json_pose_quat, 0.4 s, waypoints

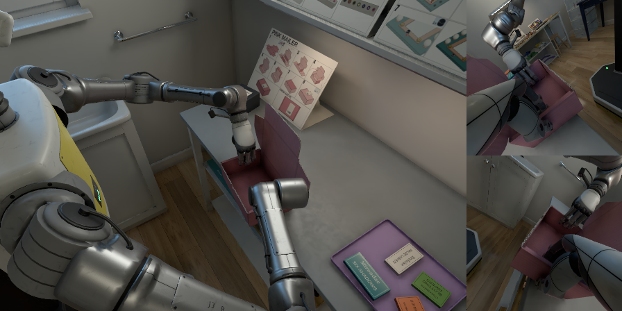R 536 -112 829, -1 -4 -100, 19 98 -4, 24, tips 16 34 133, 25 73 135, 6 75 134, -11 75 131. L 578 102 856, 0 0 -100, 22 97 0, 3, tips 16 -35 133, 25 -55 135, 6 -54 134, -11 -53 131. Base. Camera 212 -545 1637, 32 63 -71, 86 -51 -7
{"right": {"position": [0.536, -0.112, 0.829], "rotation": [0.001, -0.095, -0.995, 0.022], "gripper": 0.024, "thumb": [0.016, 0.034, 0.133], "index": [0.025, 0.073, 0.135], "middle": [0.006, 0.075, 0.134], "ring": [-0.011, 0.075, 0.131]}, "left": {"position": [0.578, 0.102, 0.856], "rotation": [0.002, -0.112, -0.994, 0.000], "gripper": 0.003, "thumb": [0.016, -0.035, 0.133], "index": [0.025, -0.055, 0.135], "middle": [0.006, -0.054, 0.134], "ring": [-0.011, -0.053, 0.131]}, "base": [0.000, 0.000, 0.000]}

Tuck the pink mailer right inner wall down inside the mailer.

{"right": {"position": [0.536, -0.115, 0.826], "rotation": [-0.005, -0.095, -0.994, -0.043], "gripper": 0.008, "thumb": [0.015, 0.049, 0.128], "index": [0.023, 0.063, 0.132], "middle": [0.006, 0.070, 0.134], "ring": [-0.011, 0.073, 0.131]}, "left": {"position": [0.578, 0.103, 0.856], "rotation": [0.002, -0.108, -0.994, 0.000], "gripper": 0.000, "thumb": [0.012, -0.072, 0.116], "index": [0.019, -0.033, 0.124], "middle": [0.006, -0.046, 0.129], "ring": [-0.011, -0.046, 0.128]}}
